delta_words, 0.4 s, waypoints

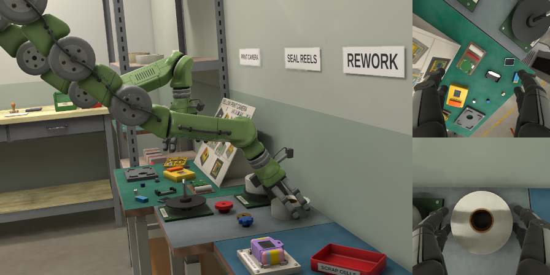R 198 457 1377, 49 86 14, 27 0 -96, 118, tips 18 -67 147, 18 67 146, -18 67 146, -18 -67 147. L -90 319 1661, 0 100 -1, -69 0 -73, 126, tips 18 74 147, 18 -74 147, -18 -74 147, -18 74 147. Base. Camera 485, -1 18 98, 100 8 0

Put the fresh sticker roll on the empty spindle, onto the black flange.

R right 0 close 26t500513500i500486500m500484500r500514500 L right 0 B500500500
